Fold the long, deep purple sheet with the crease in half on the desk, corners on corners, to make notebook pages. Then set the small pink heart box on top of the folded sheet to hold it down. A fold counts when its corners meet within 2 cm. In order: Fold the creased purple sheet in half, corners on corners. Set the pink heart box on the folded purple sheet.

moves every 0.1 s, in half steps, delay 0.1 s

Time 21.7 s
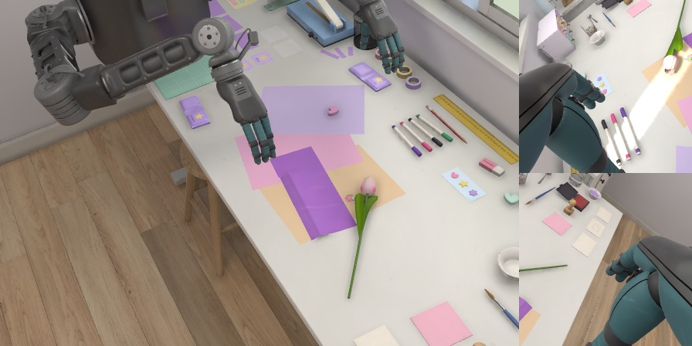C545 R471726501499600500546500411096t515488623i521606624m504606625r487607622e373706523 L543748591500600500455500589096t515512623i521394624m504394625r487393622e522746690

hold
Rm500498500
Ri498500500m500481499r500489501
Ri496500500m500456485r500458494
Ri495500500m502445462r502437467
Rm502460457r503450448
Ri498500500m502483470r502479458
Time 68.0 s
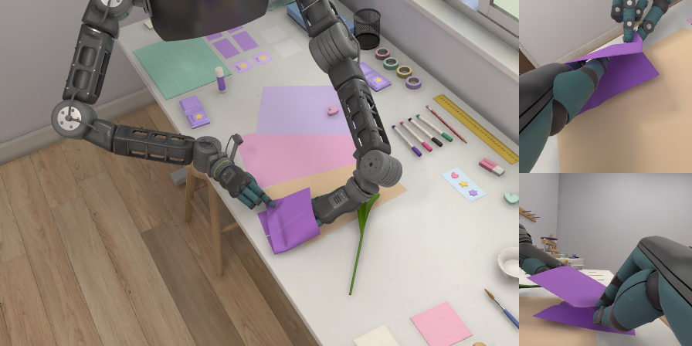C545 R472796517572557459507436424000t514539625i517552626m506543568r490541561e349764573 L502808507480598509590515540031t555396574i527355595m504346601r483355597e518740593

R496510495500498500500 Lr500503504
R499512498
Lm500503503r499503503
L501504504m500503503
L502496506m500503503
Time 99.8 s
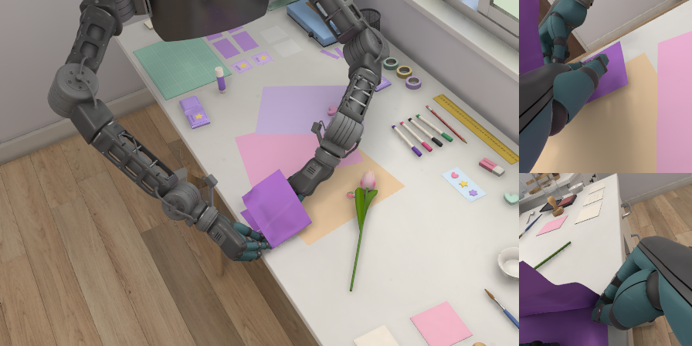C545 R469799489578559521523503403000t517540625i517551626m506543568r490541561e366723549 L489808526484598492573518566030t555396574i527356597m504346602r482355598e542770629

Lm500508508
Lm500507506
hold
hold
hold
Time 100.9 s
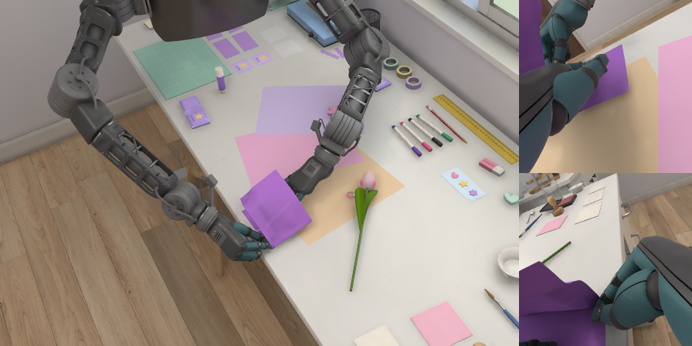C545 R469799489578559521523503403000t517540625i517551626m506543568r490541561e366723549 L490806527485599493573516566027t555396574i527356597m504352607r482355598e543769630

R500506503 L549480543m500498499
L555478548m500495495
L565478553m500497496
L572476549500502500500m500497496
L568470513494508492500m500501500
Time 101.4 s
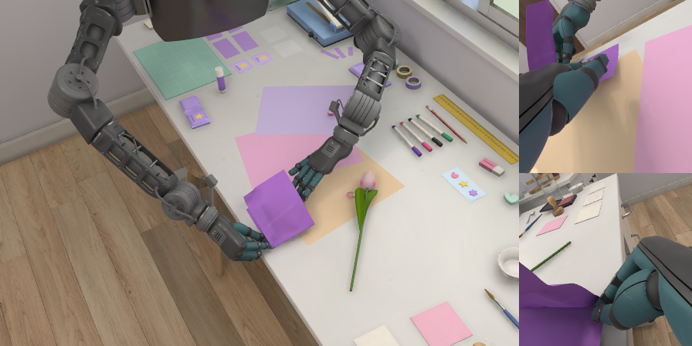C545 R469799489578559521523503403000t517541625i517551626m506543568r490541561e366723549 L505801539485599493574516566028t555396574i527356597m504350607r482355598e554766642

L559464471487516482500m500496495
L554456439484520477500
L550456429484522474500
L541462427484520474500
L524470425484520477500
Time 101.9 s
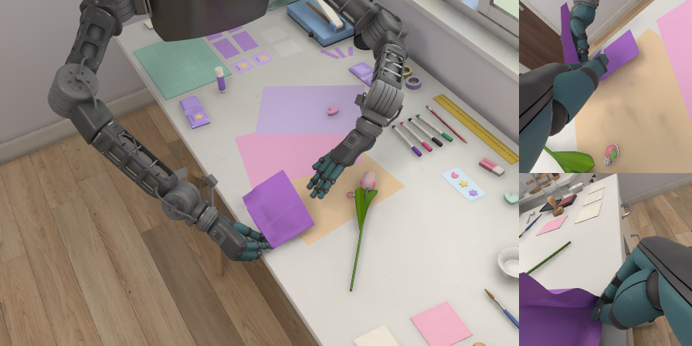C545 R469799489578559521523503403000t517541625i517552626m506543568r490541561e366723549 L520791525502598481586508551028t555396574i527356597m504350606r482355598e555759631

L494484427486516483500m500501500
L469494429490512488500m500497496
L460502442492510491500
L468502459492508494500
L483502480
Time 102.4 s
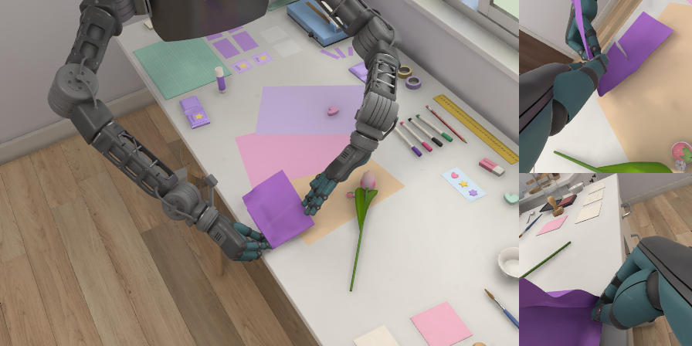C545 R469800489578559521523503403000t517541625i517552626m506543568r490541561e366723549 L514789509510595471592503540028t555396574i527356597m504350606r482355598e546755617

L495502494
hold
Lm500501500
Lm500497496
hold
hold
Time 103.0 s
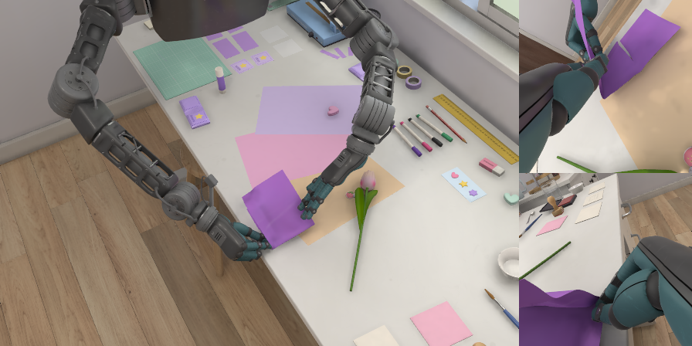C545 R469800489578559521523503403000t517541625i517552626m506543568r490541561e366723549 L514789508510595470592503540028t555396574i527356597m504350607r482355598e545755616

hold
L502516499
L505534496500502500500
L503542497500504500500
L504540499500504500500
L503538500
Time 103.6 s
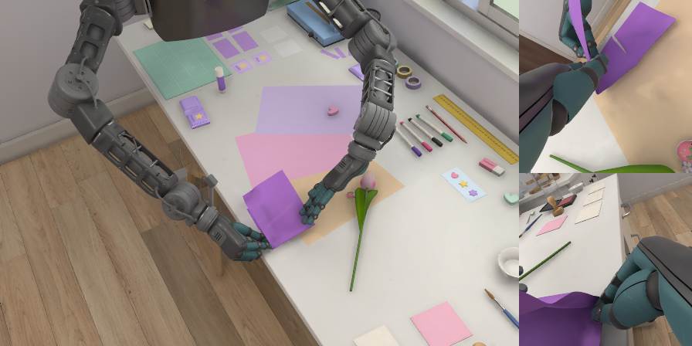C545 R469799489578559521523503403000t517541625i517552626m506543568r490541561e366723549 L514795507509595470592503538028t555396574i527356597m504350606r482355598e544757616

L500536500
L498530501
L498524501
L500520500
L500518500
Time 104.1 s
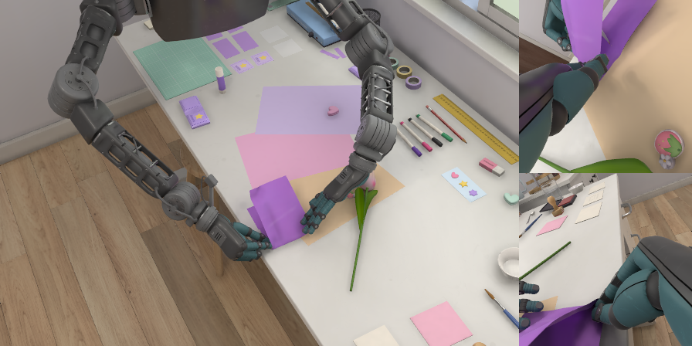C545 R469800489578559521523503403000t517541625i517552626m506543568r490541561e366723549 L515803507509595470593503538028t555396574i527356597m504350606r482355598e542759616

L500516500
L500516500m500501500
Lm501500500
Lm501500499
L500508503503500497500i500501500m501500498
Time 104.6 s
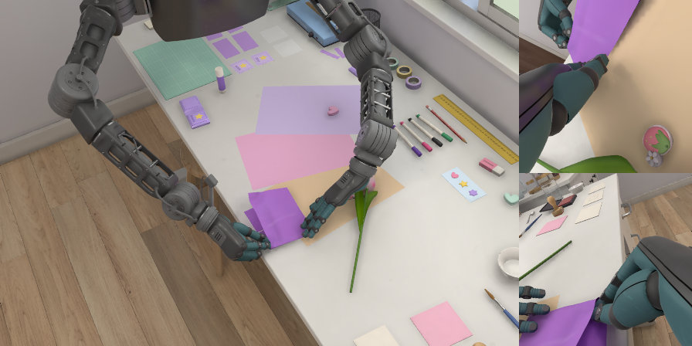C545 R469800489578559521523503403000t517541625i517552626m506543568r490541561e366723549 L514805507508595469592505538029t555396574i526356597m503349605r482355598e541760616

Li501501499m502499497
Lm502499497
Lm502499496
Lm503499495
Li500500501m503496492
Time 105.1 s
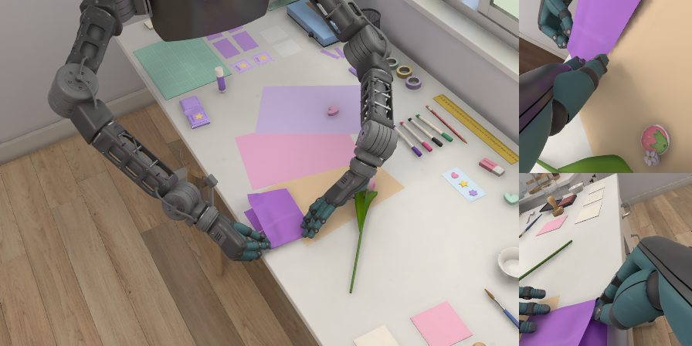C545 R469800489578559521523503403000t517541625i517552626m506543568r490541561e366723549 L514806507508595470592504538030t555396574i527356595m504347602r482355598e541760616

L501504502i500501502m502497494
Ri501495498 Li501502503m499500501
Li501503504m498503505
Li501503505m499502505
Lm499503504
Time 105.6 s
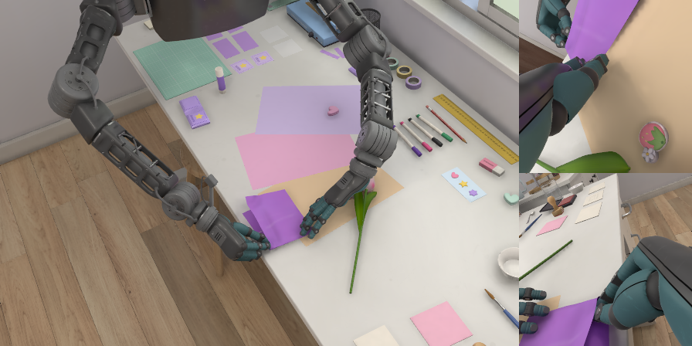C545 R469800489578559521523503403000t517541625i517552626m506543568r490541561e366723549 L515806507508595470593504538031t555396574i526355594m505346600r482355598e541760616

Li501504505m500501502
Lm500500501
hold
Li501504504
Li501505505
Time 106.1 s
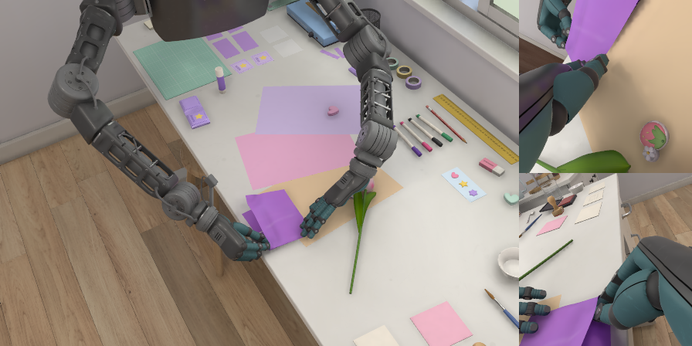C545 R469800489578559521523503403000t517541625i517552626m506543568r490541561e366723549 L514806507508595470593504538030t555396574i527355595m504346602r482355598e541760616

hold
R498500501
R494496500
R481492493
R470488486 Li501505506
R477476488501496510500
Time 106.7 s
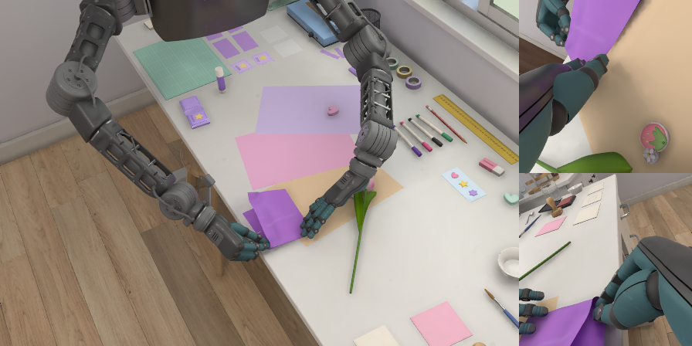C545 R466798487578559521523503403000t516541625i517552626m506543568r490541561e365720549 L514806507508595470592504538030t555396574i526356596m504347602r482355598e541760616

R492466496503494519500
R512462505502494522500 Li502505506
R523472515503496519500
R532486523e527470501 Li501506506
R534498521e512502498 Li501505505
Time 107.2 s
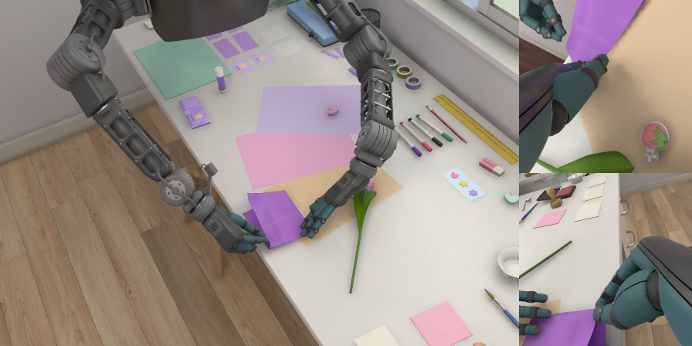C545 R468791489568569524526508404000t516541625i517552626m506543568r490541561e375702548 L514805507508595470592505538030t555396574i527356597m504347602r482355598e541759616

R521504516501500502500e502510499 Li501506505
Rt500505498
hold
Rt500504498i501495498
hold
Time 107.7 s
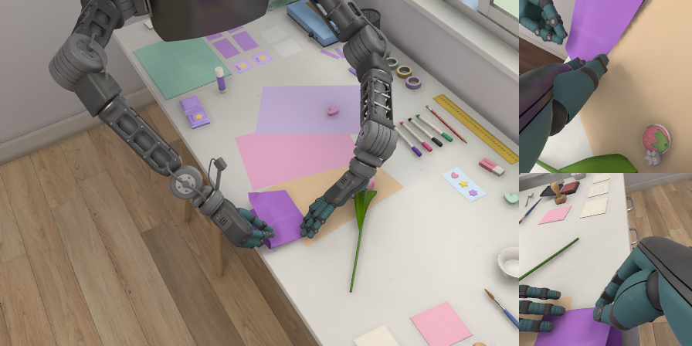C545 R471791491568569525526509404000t516541624i517552626m506543568r490541561e375703548 L514806507508595470592505538029t555396574i527357597m504347602r482355598e541760616

R504502502 Li502504505
R518506509i500496499
R533510517
R534516519
R527518514
R518522506
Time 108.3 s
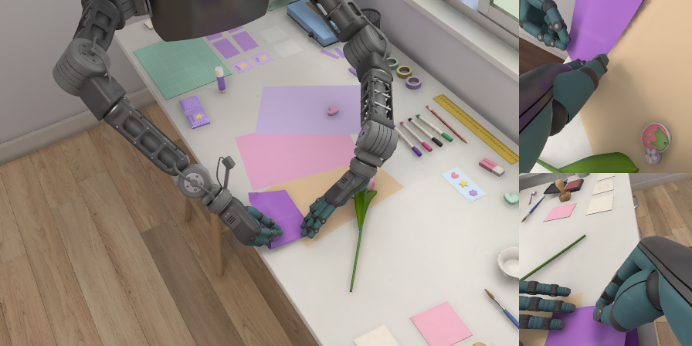C545 R477794494568569525526509404000t516541624i517553626m506543568r490541561e377709548 L514806507508595470592505538030t555396574i527356597m504347602r482355598e541760616

R510522499
R506518495
R504516492i501495499
R503514495
R502512496
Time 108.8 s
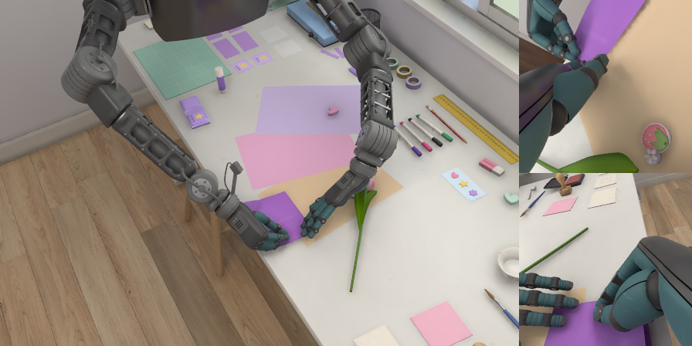C545 R479798493568569525526509404000t516541624i517553626m506543568r490541561e380712548 L514805507508595470592505538030t555396574i527357597m504347602r482355598e541760616

R500508500t500505499i501495498
Rt500506499i501494498
Ri500495498
hold
R498502501
R494490502 Li501505505
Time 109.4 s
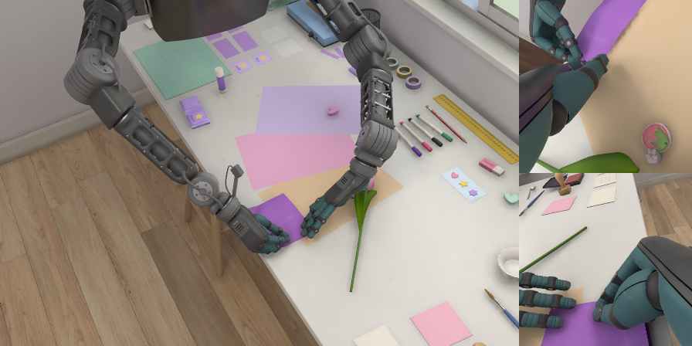C545 R480799492568569525526509404000t516541625i517552626m506543568r490541561e380713548 L514805506508595470592505538030t555396574i527357597m504347602r482355598e541760616

R487476500
R472474492
R462486485
R466502487 Li501504505
R480512488
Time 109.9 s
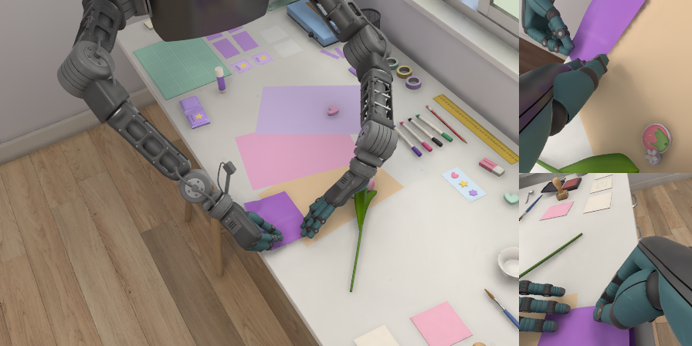C545 R473795490568569525526509404000t515542625i516553626m506543568r490541561e378707548 L514805507507595470592505538029t555396574i527357597m504347602r482355598e541760616

R494518490
R504516489
R505516493
R502514496
R499510498
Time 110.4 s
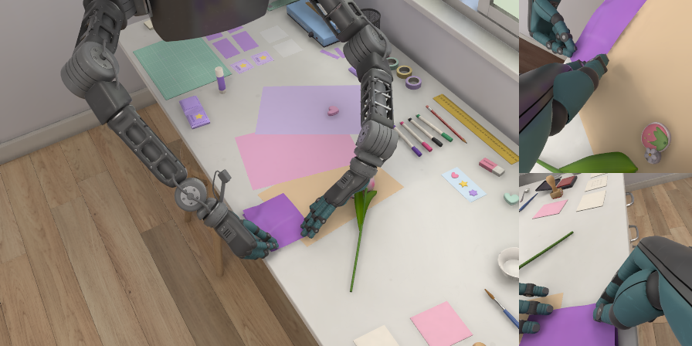C545 R473799488568569525526509404000t515542625i516552626m506543568r490541561e381710548 L515805507508595470593505538030t555396574i527356597m504347602r482355598e541760616

hold
hold
R498498501t500505498i501496499
R498486504t499497500i499504501m500500501r500500501 L500504503
R495466509t499484500i498516501m500500504r500499504 L500486503
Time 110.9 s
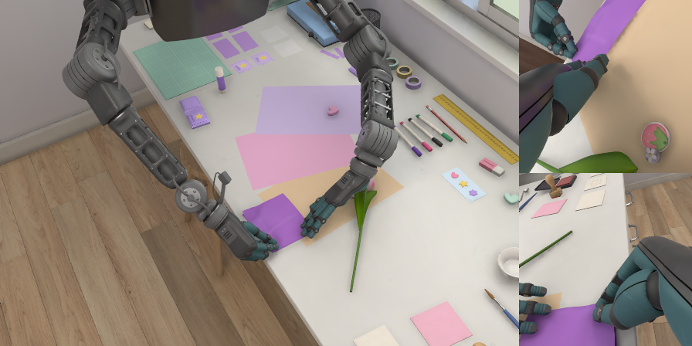C545 R473798488568569525526509404000t515541625i517553626m506543568r490541561e381709548 L514805507507595470592505538030t555396574i526357597m504347602r482355598e541760616

R491448521t499476500i498524500m500500506r500499505 L501466502
R492440540497498503500i499520499m500500502 L508448501500498497500i502503502
R497440562497496505500m500500502r500500502 L518442503502494499500i500498497
R505456587495494509500 L540446511505486503500i499496495
R514470603492492512500e434512508 L562452518506476508500e539480522
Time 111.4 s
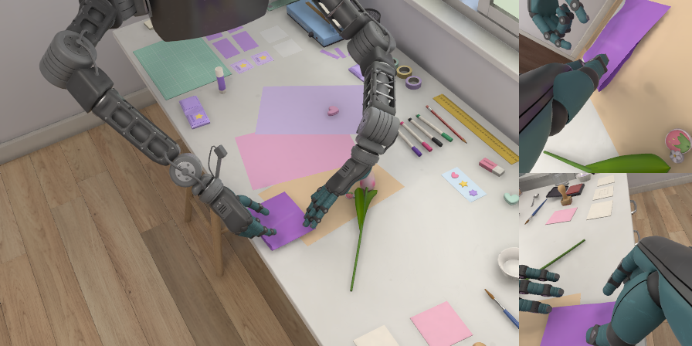C545 R471785500565572524527507404028t514517625i515577626m506543574r490540566e366702549 L518794508509596472591503542029t555396574i528359599m504347602r482355598e545756617

R517478608492492512500e454514507 L579456523508470509500i499498498
R520478608492492512500e474500506 L587458523508468509500
R520482608492492515500e490494503 L588458521508468509500
R521484610492492515500e503490500 L585456523508468509500
R526488609492492512500e523490496 L582458523509468508500
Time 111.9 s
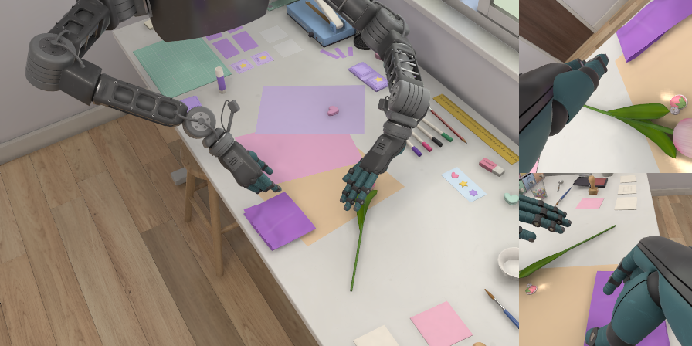C545 R476780528554582522533503406029t514517625i515577625m506543574r490540566e359703551 L540783514508598481575507566030t555396574i527357597m504347602r482355598e555752624

R530494608492492512500 L578462521508470506500
R536500605493492514500 L561470514505478506500
R540506604495494512500e565498490 L543480511504486505500
R544510602495494509500e576500491 L521492506503492503500
R545512601493494511500e590502495
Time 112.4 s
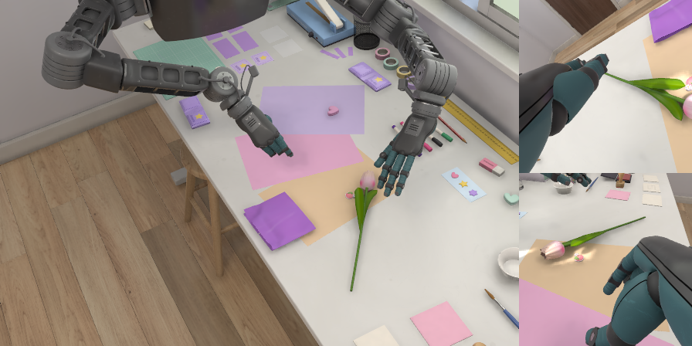C545 R485780555544588519538501408029t514517625i515577625m506543574r490540566e373702549 L554776518506599487562507578030t555396574i527357597m504347602r482355598e560748628

R546512602493494511500e592504498 L500500500
R546514602493494511500e602506506
R548514601495494509500e604506512
R548514601493494511500e608508519
R548514601493494511500e611512530
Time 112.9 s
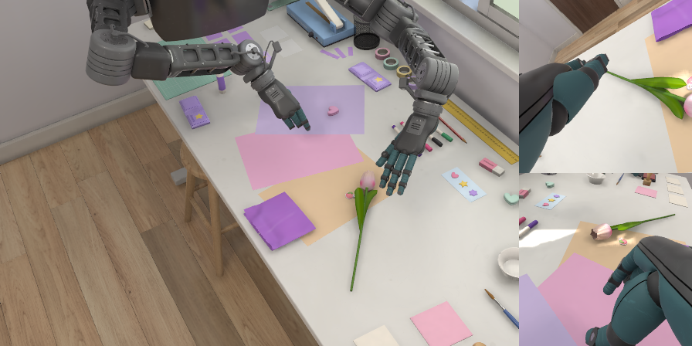C545 R497784581534593516543499410029t514517625i515577625m506543574r490540566e399703551 L554776518506599487562507578030t555396574i527357597m504347602r482355598e560748628

R548514601493494511500e598534530
R545512598495494509500e584568529
R542512590494496508500e571590532
R533508571495496507500e551582530
R524508550497498505500e533568524
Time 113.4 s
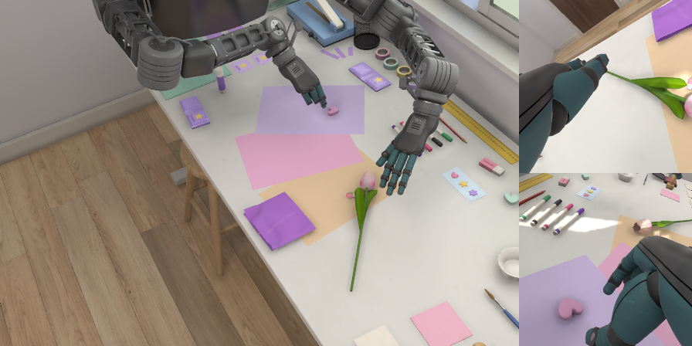C545 R507787605525596512547498412029t514517625i515577625m506543574r490540566e420719559 L554776518506599487562507578030t555396574i527357597m504347602r482355598e560748628

R513500525
hold
hold
hold
hold
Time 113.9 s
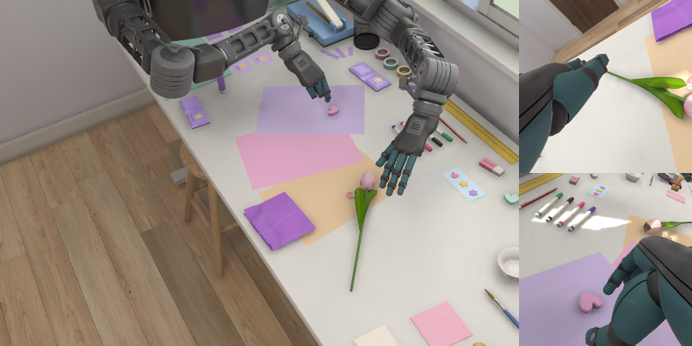C545 R509787608525596511547498412029t514517625i515577625m506543574r490540566e422723561 L553776518506599487562507578030t555396574i527357597m504347602r482355598e560748628

hold
hold
R500500497
hold
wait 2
R513514494t500497500i500503500e502522506
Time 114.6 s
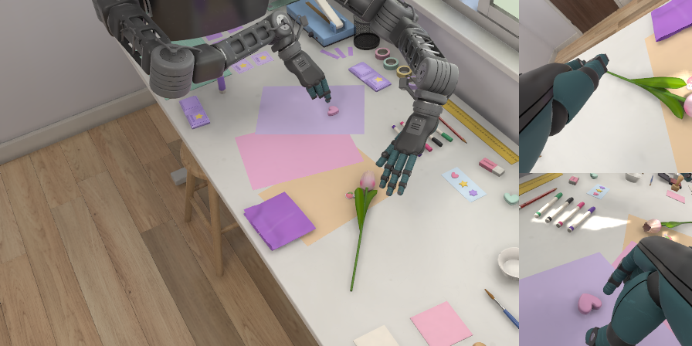C545 R509787608525596511547498412029t514517625i515577625m506543574r490540566e422723561 L554776518506599487562507578030t555396574i527357597m504347602r482355598e560748628

R528526487e501548510 L502498499
R534536485e497562513
R532536486t501499500e497560515 L500500500
R521534490e494556515
R509532495e490552513
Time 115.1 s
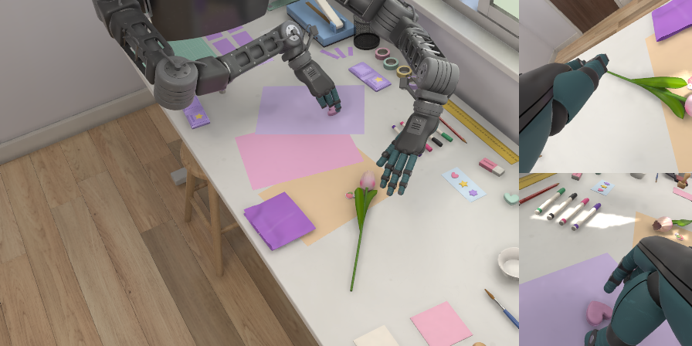C545 R516795604524596512547499412033t515514625i515580625m506543574r490540566e422737564 L554776518506599487562507578030t555396574i527357597m504347602r482355598e560748628

R502526499e488546510
R500520500e492532509
R500510500e495516504
Re497510503
hold
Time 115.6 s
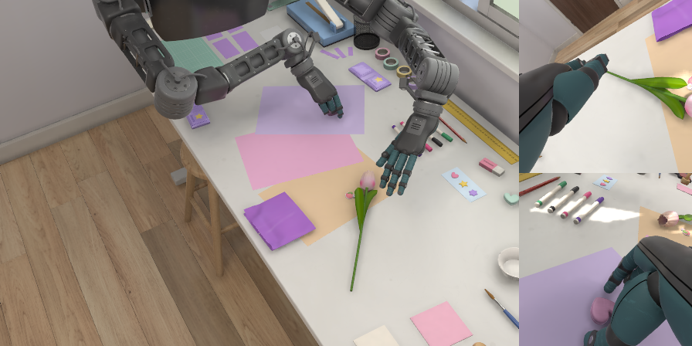C545 R516798604524596512548499412034t515513624i515580625m506543574r490540566e420744565 L554776518506599487562507578030t555396574i527357597m504347602r482355598e560748628

Rt500501500
Rt500506500i500494500
R499502498t500512500i500488500
R497498497i500488500e496508501
R499498496t500512500i500494500e496508501
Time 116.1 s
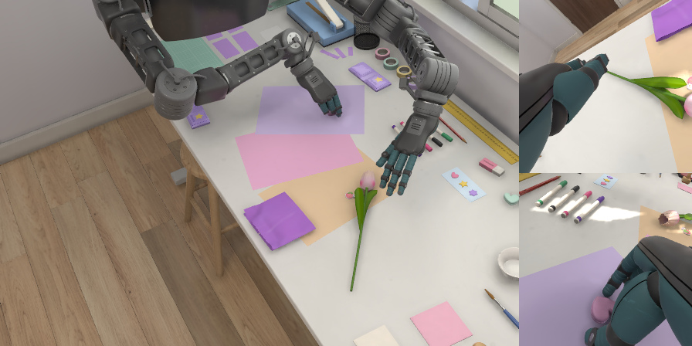C545 R516798604524596512548499412020t515522625i515570626m506543574r490540566e419744565 L554776518506599487562507578030t555396574i527357597m504347602r482355598e560748628

Rt500503500i500494500e498506501
Rt500503500
R500498500t500502499i501496499
Rt500507498i501493498m500500498r500500498
Rt501512497i502490497m500500497r500500497
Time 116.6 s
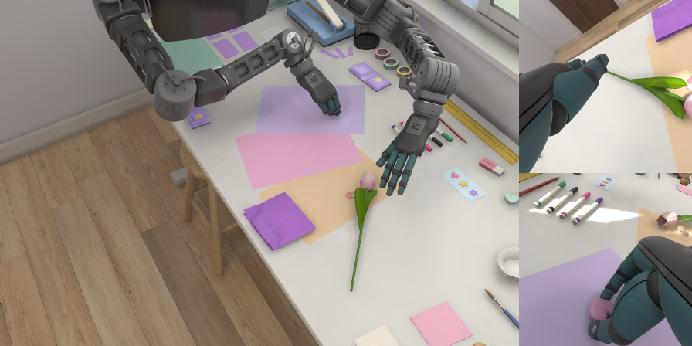C545 R516798604525596511547498412014t515525624i515566625m506543574r490540566e419745566 L554776518506599487562507578030t555396574i527357597m504347602r482355598e560748628

Ri501490497m500500497r500500497
Rt501512497i501489497m500500497r500500497
Rm500500497r500500497
R500496500m500500497r500500497
R500478500m500500497r500501497e497508503
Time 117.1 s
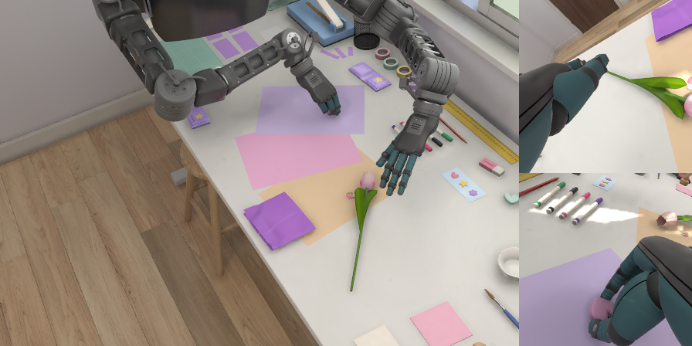C545 R516798604525596511547498412013t515527624i515566625m507544569r490540560e419745566 L554776518506599487562507578030t555396574i527357597m504347602r482355598e560748628

R499456498e491516505
R494444490m500500497r500501497e483526504
R485446473e472530500 L500500500
R469464445m500500497r500501498e450520484
R456482422e431500467
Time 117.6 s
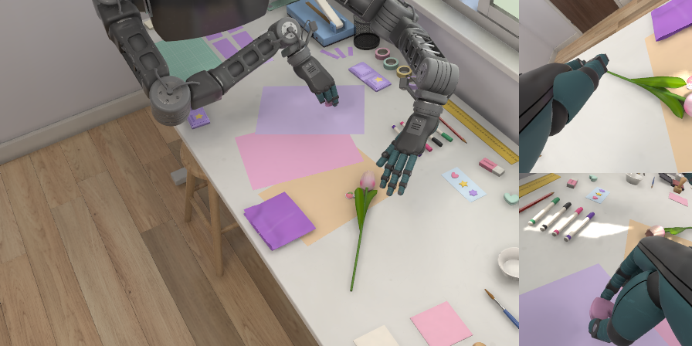C545 R513786598524596512548499412013t515527624i515566625m507544565r490542557e412751565 L554776518506599487562507578030t555396574i527357597m504347602r482355598e560748628

R449494407e418488459
R448498403m500501499r500501499
R446500404
R446498404
R448498403e417478478
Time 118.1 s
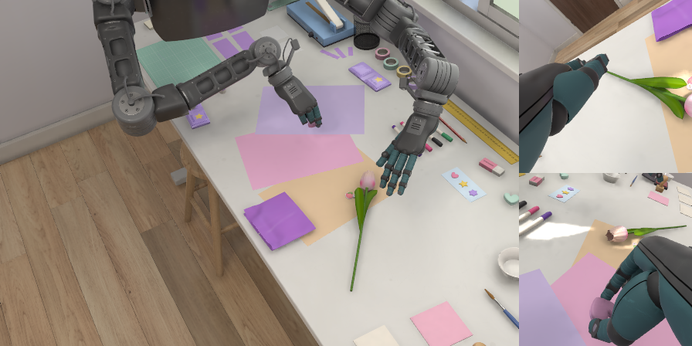C545 R499785574524596512548499412013t515527624i515566625m507545563r490543555e390748556 L554776518506599487562507578030t555396574i527357597m504347602r482355598e560748628

R448498403498500501500e419476481
R448500403e422478487
R446500404e424480493
R448498403e426478496
R448498403e435480500
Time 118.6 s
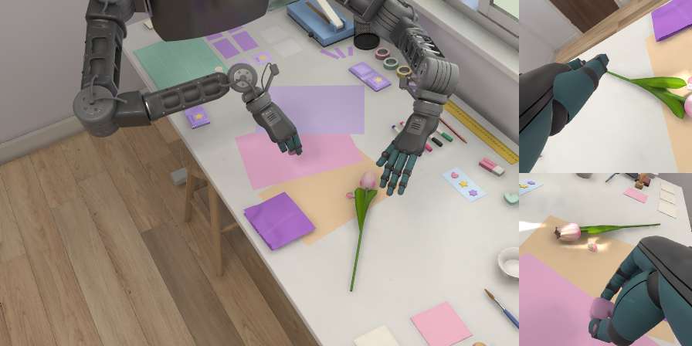C545 R486785549524596511548499412013t515527624i515566625m507545563r490543555e371742553 L554776518506599487562507578030t555396574i527357597m504347602r482355598e560748628

R448500403e442480502
R446500404e446480504
R446498404e451480504
R449500405e458486506
R455510415e468490506
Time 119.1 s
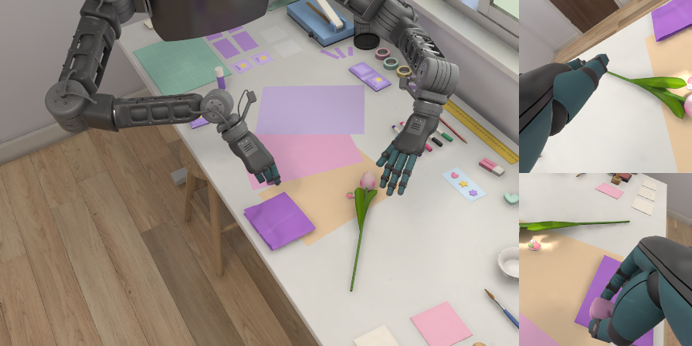C545 R472785524524596512548499412013t515527624i515566625m507545563r490543555e358737554 L554776518506599487562507578030t555396574i527357597m504347602r482355598e560748628

R463524434
R479540463
R491548486
R499542498499500498500
R500528500
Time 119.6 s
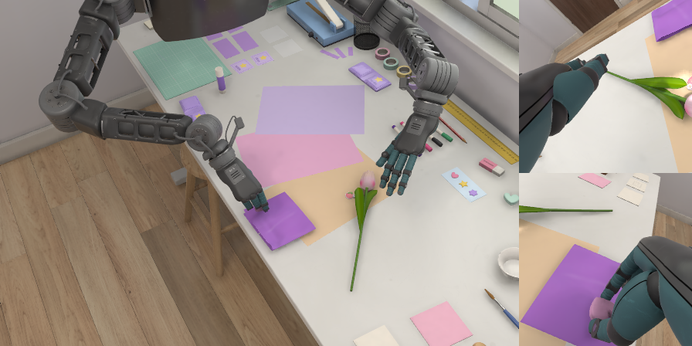C545 R467794515524596512548498412013t515527624i515566625m507545563r490543555e355739556 L554776518506599487562507578030t555396574i527357597m504347602r482355598e560748628

R500522500
R502518499
R500512500
R500506500
hold
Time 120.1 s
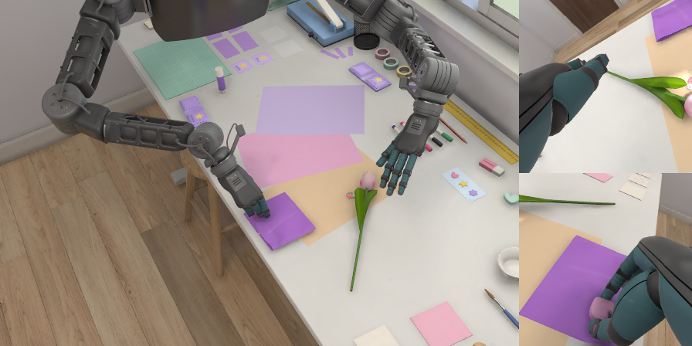C545 R467798515525596511548498412013t515527624i515566625m507545563r490543555e355741556 L554776518506599487562507578030t555396574i527357597m504347602r482355598e560748628

R500500500
hold
Rt500508498i501491498
Rt500503499i500497499
R500500500t500499500i500501500
Rt500497500i500503500
Rt500495500i500505500
Rt500491500i500510500m500499505r500498504
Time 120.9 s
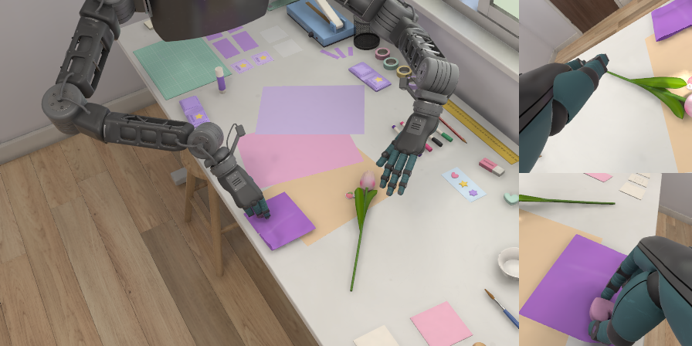C545 R467798515525596511548498412019t515523624i515569625m507545563r490543555e355741556 L554776518506599487562507578030t555396574i527357597m504347602r482355598e560748628

Rt500494500i500508500m500498507r500497506
Ri500504500m500498507r500497507
Rm500500506r500499506
Rr500500504
Rm500501503r500501503
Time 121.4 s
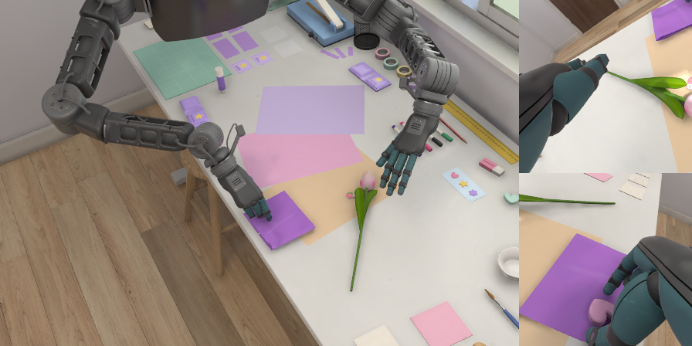C545 R467798515525596511548498412027t515517624i515576625m507543573r490540564e355741556 L554776518506599487562507578030t555396574i527357597m504347602r482355598e560748628

R500498500
R500494500r500500501
R500476500
R499456498
R493446498e489470493
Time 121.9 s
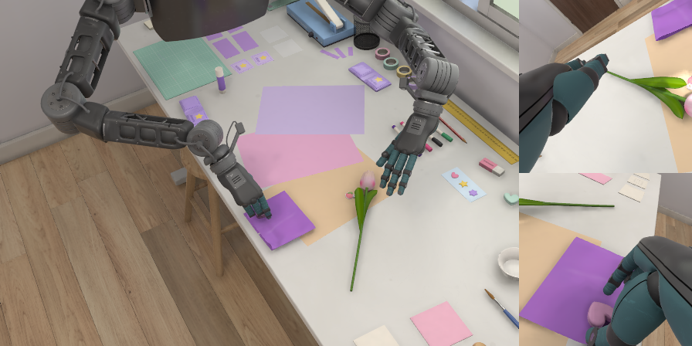C545 R467793515525596511548498412028t515517624i515576625m507543574r490540566e355740556 L554776518506599487562507578030t555396574i527357597m504347602r482355598e560748628

R482446494
R458446491
R433446483
R415448480
R410446476
